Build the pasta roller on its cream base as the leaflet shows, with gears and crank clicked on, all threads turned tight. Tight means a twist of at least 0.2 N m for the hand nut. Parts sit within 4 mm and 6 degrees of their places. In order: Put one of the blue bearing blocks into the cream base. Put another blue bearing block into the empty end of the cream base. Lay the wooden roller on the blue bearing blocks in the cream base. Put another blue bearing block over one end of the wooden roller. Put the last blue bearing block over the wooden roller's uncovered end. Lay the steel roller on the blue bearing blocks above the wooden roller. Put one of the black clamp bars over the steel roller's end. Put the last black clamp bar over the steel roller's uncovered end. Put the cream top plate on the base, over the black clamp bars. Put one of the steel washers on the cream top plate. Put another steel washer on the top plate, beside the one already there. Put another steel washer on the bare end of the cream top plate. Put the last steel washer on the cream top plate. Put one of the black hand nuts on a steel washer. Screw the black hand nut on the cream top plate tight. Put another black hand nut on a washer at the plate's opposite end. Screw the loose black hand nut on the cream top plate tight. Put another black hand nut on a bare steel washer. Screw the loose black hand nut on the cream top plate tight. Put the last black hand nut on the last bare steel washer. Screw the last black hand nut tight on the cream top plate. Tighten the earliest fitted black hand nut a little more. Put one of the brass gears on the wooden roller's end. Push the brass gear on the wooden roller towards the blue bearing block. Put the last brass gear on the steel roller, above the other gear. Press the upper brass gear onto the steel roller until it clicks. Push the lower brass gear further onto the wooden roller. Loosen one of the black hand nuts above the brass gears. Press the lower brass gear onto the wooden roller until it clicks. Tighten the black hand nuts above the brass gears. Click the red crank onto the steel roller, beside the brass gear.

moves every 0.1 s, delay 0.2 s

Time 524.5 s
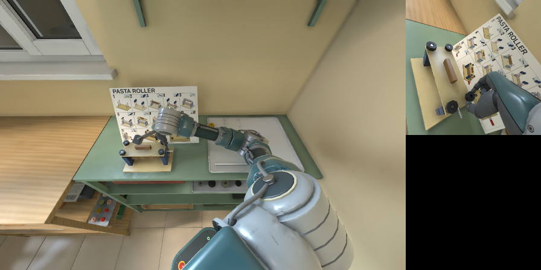C551 R453625342501600501430501572013t517529624i515570626m506544564r491541557l478540552e545608322 E461550

R499498498499445501500
R500498499499445501500t500498500i500499500m500500502r500500502l501500501
R499498500498444501500t499497500m500500504
R499498500498444501500t499497500m500500506r499500504l500501504
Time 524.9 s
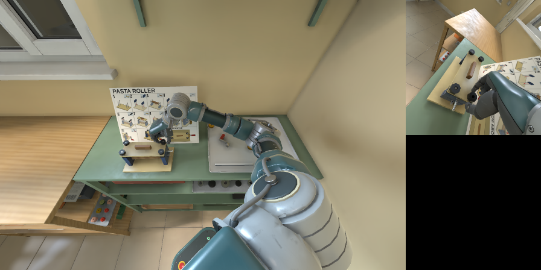C551 R453625341502600501400502499016t517527624i515572626m506544564r491541557l478540552e553599326 E461550

R499498499498444501500t499504500i500495500m500500508r499500508l500499507
R500498499499443501500t499504500i500490500l500499506
R500498499499453500500t499504500i499494500
R500498499500475500500t500504500i500499499
